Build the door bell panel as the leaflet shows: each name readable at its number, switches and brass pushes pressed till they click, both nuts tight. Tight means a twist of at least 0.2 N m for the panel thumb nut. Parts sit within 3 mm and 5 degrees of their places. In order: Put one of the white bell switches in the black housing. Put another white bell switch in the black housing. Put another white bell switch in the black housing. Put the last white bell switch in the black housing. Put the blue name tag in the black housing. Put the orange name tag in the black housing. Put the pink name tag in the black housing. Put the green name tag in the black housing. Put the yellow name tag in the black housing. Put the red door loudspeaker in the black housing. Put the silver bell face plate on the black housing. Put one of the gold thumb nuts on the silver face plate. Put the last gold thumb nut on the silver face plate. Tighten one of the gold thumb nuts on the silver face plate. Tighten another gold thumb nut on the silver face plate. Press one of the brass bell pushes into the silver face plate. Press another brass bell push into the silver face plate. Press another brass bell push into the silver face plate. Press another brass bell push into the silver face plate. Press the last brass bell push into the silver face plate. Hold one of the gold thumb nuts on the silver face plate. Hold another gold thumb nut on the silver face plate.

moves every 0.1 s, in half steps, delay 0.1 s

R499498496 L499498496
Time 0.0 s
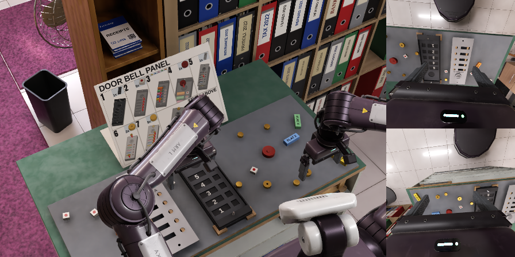C550 R588801462500600500413500451110e649714422 L499795451500600500413500451110e468719383

B503498501
B511491502
B521483505
B530476507
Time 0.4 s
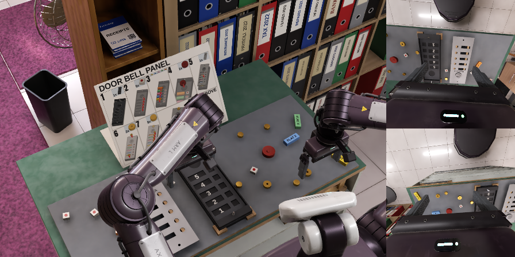C550 R588800466500600501413500450110e649714429 L498794455500600500413500450110e469719389

B537471508
B541468509
B542468509
B539470509
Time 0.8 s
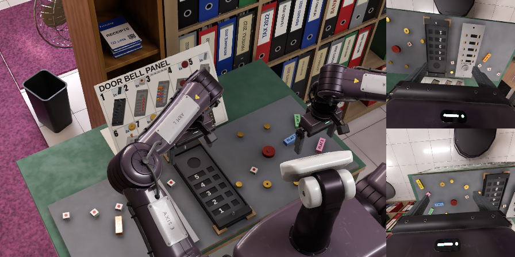C550 R588801492500600499414500448110e650714453 L499795478500600499414500448110e471719408

B533475508
B525481506
B516488503
hold
